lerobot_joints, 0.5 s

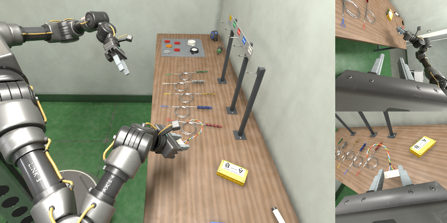R joints -17 68 25 131 -58 -38 -67, 471 -497 920, 79 -6 -62, -14 -99 -9, 39. L joints 71 16 -59 97 -59 11 -55, 488 -104 1021, -16 -88 -45, -60 -28 75, 40. Torso joints 676. Camera 94 -852 1534, 48 56 -67, 77 -64 2
{"right_j1.pos": -17.4, "right_j2.pos": 68.1, "right_j3.pos": 25.2, "right_j4.pos": 131.2, "right_j5.pos": -58.3, "right_j6.pos": -37.7, "right_j7.pos": -66.8, "right_grip.pos": 36, "left_j1.pos": 71.5, "left_j2.pos": 15.8, "left_j3.pos": -58.9, "left_j4.pos": 97.0, "left_j5.pos": -59.2, "left_j6.pos": 10.5, "left_j7.pos": -55.2, "left_grip.pos": 36, "t1.pos": 675.5}

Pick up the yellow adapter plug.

{"right_j1.pos": -14.7, "right_j2.pos": 63.3, "right_j3.pos": 25.4, "right_j4.pos": 127.6, "right_j5.pos": -53.3, "right_j6.pos": -21.0, "right_j7.pos": -90.0, "right_grip.pos": 0, "left_j1.pos": 68.7, "left_j2.pos": 11.2, "left_j3.pos": -59.2, "left_j4.pos": 91.3, "left_j5.pos": -57.4, "left_j6.pos": 9.3, "left_j7.pos": -49.5, "left_grip.pos": 36, "t1.pos": 675.5}
